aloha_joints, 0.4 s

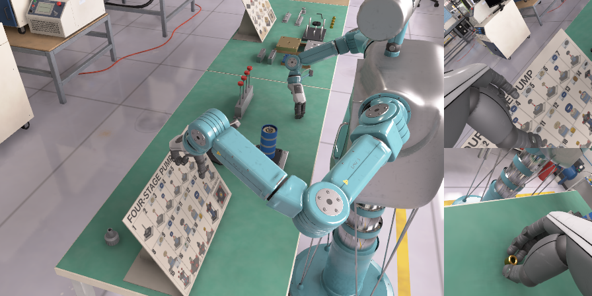R joints 36 72 -58 84 113 -76 -116, 319 -410 815, 0 0 -100, -39 92 0, 15, tips 15 31 124, 24 61 125, 7 61 125. L joints 64 70 -37 96 88 -76 2, 506 386 1108, -5 -13 -99, -94 34 0, 44, tips 15 -6 124, 15 -87 125, 6 -44 74. Torso joints 337. Base. Camera 191 1106 1783, 24 -75 -62, -95 -30 0
[1.121, 1.224, -0.651, 1.672, 1.544, -1.331, 0.040, 0.46, 0.015, -0.006, 0.124, 0.015, -0.087, 0.125, 0.006, -0.044, 0.074, 0.626, 1.255, -1.007, 1.474, 1.965, -1.320, -2.021, 0.15, 0.015, 0.031, 0.124, 0.024, 0.061, 0.125, 0.007, 0.061, 0.125, 0.337, 0.000, 0.000, 0.000]

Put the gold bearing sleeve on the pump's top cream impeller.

[1.120, 1.224, -0.651, 1.672, 1.544, -1.331, 0.040, 0.46, 0.015, -0.006, 0.124, 0.015, -0.087, 0.125, 0.006, -0.043, 0.074, 0.626, 1.255, -1.007, 1.475, 1.965, -1.320, -2.021, 0.00, 0.015, 0.032, 0.124, 0.024, 0.058, 0.126, 0.007, 0.053, 0.125, 0.337, 0.000, 0.000, 0.000]
